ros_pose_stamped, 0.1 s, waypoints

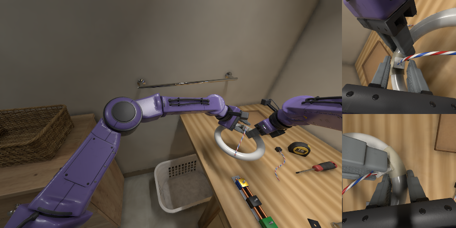R 616 -224 147, 32 26 -91, 64 -76 1, 33. L 619 -178 172, 25 -78 -58, -61 34 -72, 34. Base. Head 17 37. Camera 133 25 559, 76 23 -61, 29 -96 0
right_pose: {position: {x: 0.6159, y: -0.2236, z: 0.1475}, orientation: {x: -0.918, y: -0.337, z: -0.201, w: 0.067}}
right_gripper: {position: 0.0329}
left_pose: {position: {x: 0.6187, y: -0.1780, z: 0.1724}, orientation: {x: 0.349, y: -0.817, z: 0.458, w: 0.042}}
left_gripper: {position: 0.0344}
base: {forward: 0.0000, left: 0.0000, turn_left: 0.000}
head: {pan: 0.298, tilt: 0.653}

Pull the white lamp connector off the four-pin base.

right_pose: {position: {x: 0.6158, y: -0.2232, z: 0.1475}, orientation: {x: -0.918, y: -0.336, z: -0.201, w: 0.068}}
right_gripper: {position: 0.0000}
left_pose: {position: {x: 0.6187, y: -0.1778, z: 0.1725}, orientation: {x: 0.349, y: -0.817, z: 0.458, w: 0.042}}
left_gripper: {position: 0.0004}
base: {forward: 0.0001, left: 0.0000, turn_left: 0.000}
head: {pan: 0.295, tilt: 0.652}
